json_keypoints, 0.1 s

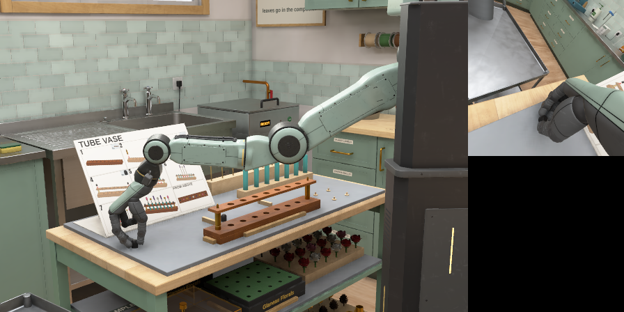R 85 761 34, -4 -21 -98, 18 96 -21, 11, tips 20 40 148, 30 70 150, 8 71 150, -13 49 79. Base. Camera -1382 484 592, 98 0 -22, 0 -100 -1
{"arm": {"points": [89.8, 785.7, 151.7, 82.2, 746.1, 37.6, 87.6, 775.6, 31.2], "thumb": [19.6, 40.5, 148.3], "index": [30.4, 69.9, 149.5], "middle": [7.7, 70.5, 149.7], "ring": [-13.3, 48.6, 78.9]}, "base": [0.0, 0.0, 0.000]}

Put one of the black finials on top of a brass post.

{"arm": {"points": [89.8, 786.2, 151.3, 83.1, 751.7, 36.1, 86.7, 770.9, 31.9], "thumb": [20.5, 56.1, 143.4], "index": [29.5, 63.9, 147.5], "middle": [7.6, 65.6, 147.5], "ring": [-13.3, 48.5, 75.4]}}
